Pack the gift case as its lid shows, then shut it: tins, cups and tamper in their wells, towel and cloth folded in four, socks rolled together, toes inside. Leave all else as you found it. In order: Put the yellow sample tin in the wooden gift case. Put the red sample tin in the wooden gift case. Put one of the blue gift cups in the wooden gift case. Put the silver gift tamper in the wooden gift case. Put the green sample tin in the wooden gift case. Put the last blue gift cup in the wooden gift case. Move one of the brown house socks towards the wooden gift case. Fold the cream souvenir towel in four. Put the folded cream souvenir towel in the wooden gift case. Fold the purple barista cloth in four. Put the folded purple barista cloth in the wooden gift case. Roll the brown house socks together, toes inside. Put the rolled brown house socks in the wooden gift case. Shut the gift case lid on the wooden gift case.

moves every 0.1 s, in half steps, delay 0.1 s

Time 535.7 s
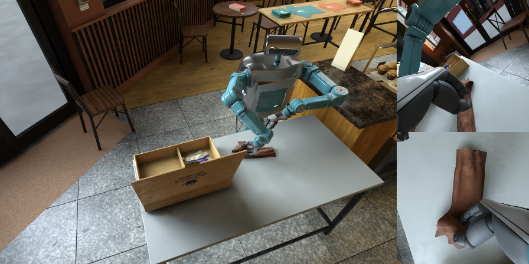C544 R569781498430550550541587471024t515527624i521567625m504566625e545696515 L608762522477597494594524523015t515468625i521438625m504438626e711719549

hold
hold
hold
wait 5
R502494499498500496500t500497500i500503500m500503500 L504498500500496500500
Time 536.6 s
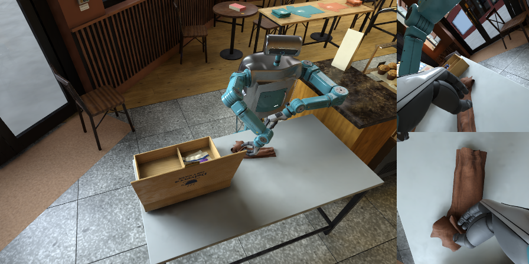C544 R569781498430550550541587471022t515528624i521566625m504566625e545696515 L608762522477597494594524523015t515468625i521438625m504438626e711719549

R503486497495500493500t500491500i500508500m500508500 L510498503501490497500
R507474495491500489500t500486500i500513500m500513500 L519496503501480493500
R508466494489500483500 L523496503503474492500
R506466498485500480500 L526494505503472492500
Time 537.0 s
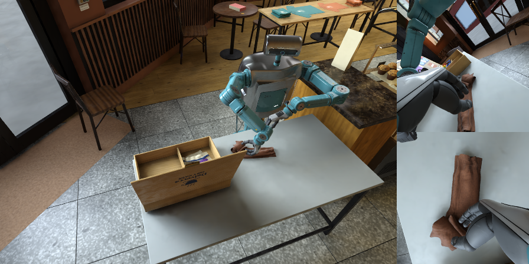C544 R571777497433557548546582467042t515518624i521576625m504576625e542693517 L611761522480598493592521533015t515468625i521438625m504438626e713718549

R500468500485500478500 L527494502502472495500
R494470502483500475500 L526496500501474497500
R490472506480500472500 L525498503501476497500e513494505
R488474507479500470500 L523498503501476497500
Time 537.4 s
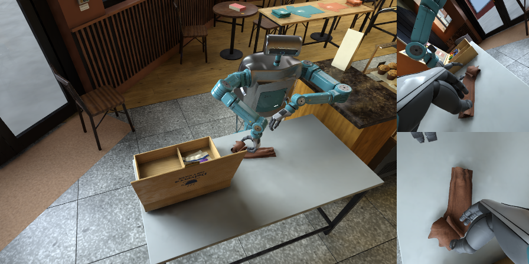C544 R571771497445573539560568457050t515514624i521579625m504579625e531689523 L617760523485598491584517551015t515468625i521438625m504438626e716716551

R486474508479500470500 L524496501501476497500
R487476510479500470500 L526496500501476497500
R487476510479500470500 L524498501501478497500
R487476510479500470500 L522500502502478499500
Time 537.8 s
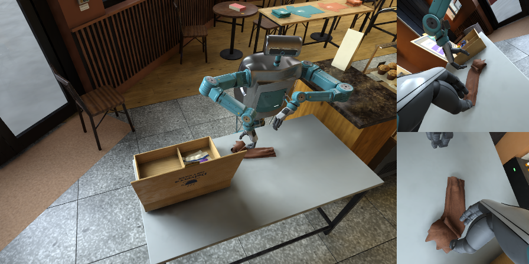C544 R569766498463589526573545448050t515514624i521579625m504579625e514691535 L622760523488599489574516565015t515468625i521438625m504438626e719716552

R486478508482500471500 L522498502502478499500
R490484506485500478500 L520498501501482497500
R493490505489500485500 L513498499501488497500
L506500500
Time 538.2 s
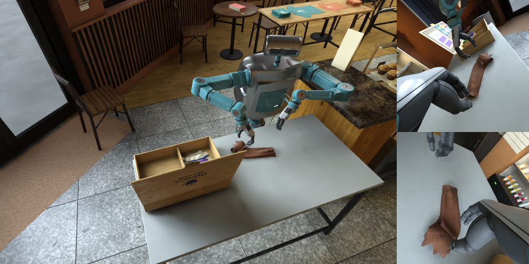C544 R567762500481597513579523443050t515514624i521579625m504579625e501700548 L627759523491599489564514575015t515468625i521438625m504438626e720716553

R500498500499500498500 L503500501500498500500
hold
hold
R496504502499502498500t500498500i500503500m500503500 L491502499497500503500t500497500i500503500m500504500
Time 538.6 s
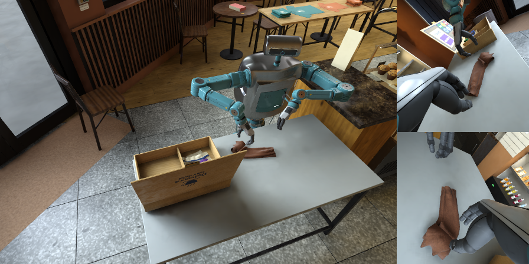C544 R567762500483598512580521443050t515514624i521579625m504579625e499703551 L627759523491599489563514577015t515468625i521438625m504438626e721716553

R493510503496502495500t500492500i500508500m500508500 L480504498492500506500t500494500i500505500m500506500
R490516506492504492500t500487500i500513500m500513500 L464508497485500511500i500505500m500506500
R486522508490506487500t500483500i500516500m500516500 L451510496479498517500t500495500i500506500m500506500
R482528509489508483500t500486500i500513500m500514500 L443512498474498521500t500495500i500506500m500506500e466556492
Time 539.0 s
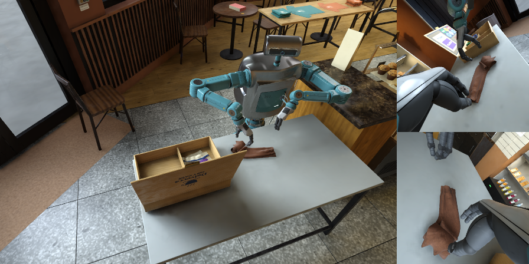C544 R566764500488599508579515441070t515505624i521590625m504589626e497706554 L622760522485597481561524575005t515463625i521443626m504444626e718720552

R480530508487508484500 L438514497472498522500t500495500i500506500e461562494
R480530510487508484500 L436514496472498522500t500497499i500503499m500502499
R482530509488508486500 L438514495472498522500t501489496i499508497m500504498
R483530507488508487500 L442514496475498519500t501486495i499511496m500505498
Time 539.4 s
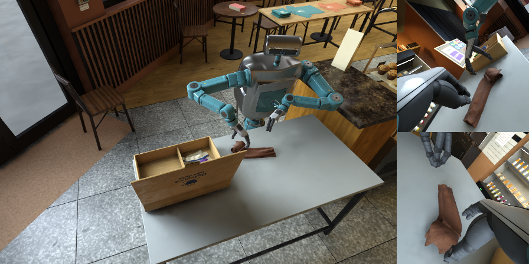C544 R562770502499600500577501436092t515493624i521600625m504600626e492720566 L609762521472589465555545570000t515459625i521447626m504449626e710733551

R485530506491506489500e497536546 L445514497480498515500t501489496i500506497m500503498e455552506
R492532506494504492500e500518530 L449514497487498510500t501496499i500501499m500499500e455536501
R496530502 L456514499493500505500t501498499i500499500e459524500
R500528500 L462514498t501497499e465516499
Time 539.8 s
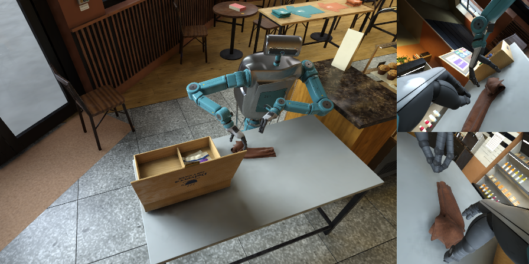C544 R560777503508599493573490433092t515493624i521600625m504600626e491728576 L596766520463579452548561563000t514459624i521451625m504450625e700745552

R500526500 L468512500498500501500e469510498
R498524501 L475510502t501495499i501500500m500501500
R500520500 L482506499
R500518500 L487504499t501496499i500499500
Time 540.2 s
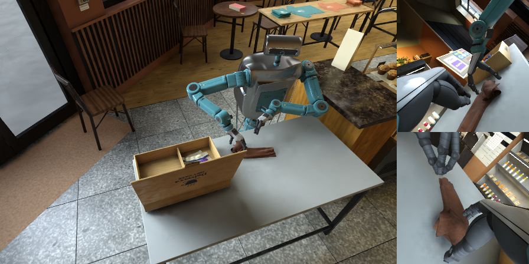C544 R560782503508599493573490433092t515493624i521600625m504600626e491728576 L590768520463579451548562562000t514460624i521451625m504450625e693747551

R500516500 L489504500t501497499i500498500m501500500
R500512500 L494504500
R500506500 L496502500
R500502500 Li500499500
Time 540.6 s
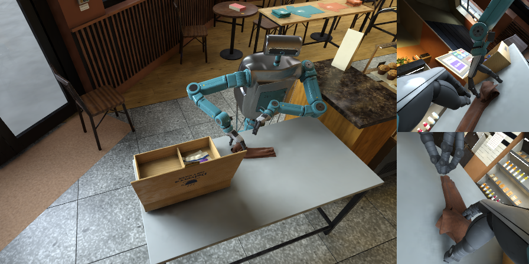C544 R560786503508599493573490433092t515493624i521600625m504600626e491727575 L587769520463579451548562562000t514460625i521451625m505450625e691748551

Lm499500500
Lt500496499
hold
Lt500497499
hold
hold
hold
hold
hold
hold
hold
hold
hold
Li501498500
hold
hold
hold
Li500498500
Li500498500
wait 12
Rt501501500i500499500
R500500500497500499500t501507500i500494500m500494500
R502500499497500497500t500512500i500488500m500489500
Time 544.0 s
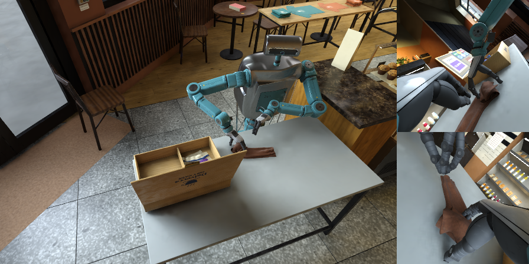C544 R560786503508599493573490433091t515494624i521599625m504600626e491727575 L587769520463579451548562562000t514460624i522451625m504450625e691748551

R502500499497500497500t500512500i500488500m500489500
R502498499497500497500t500512500i500488500m500488500
R500498500496500495500t500513500i500488500m500488500
R500500500i500494500m500488500
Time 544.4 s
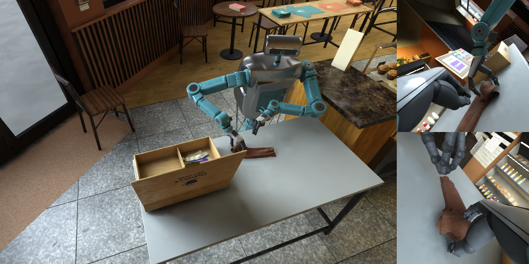C544 R560786503510599490573486433061t515509624i521584626m504586626e492729576 L587769520463579451548562562000t514460624i522451625m504450625e691748551

R499500498498500496500t500504500m500499500
R501500497497500497500t500499500i500498500m500498500
R502500499496500495500i500499500
Rt500503500i500497500m500496500
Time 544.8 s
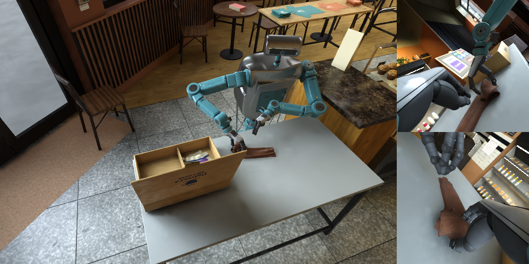C544 R560786502512599489573483433049t515515624i521579625m504580626e492730578 L587769520463579451548562562000t514460624i522451625m504450625e691748551

R500500500497500497500t500502500
R502500499497500497500t500503500i500498500
R502500499497500497500t500507499i500495499m500497499
R500500500497500497500t500501500i500499500m500500499
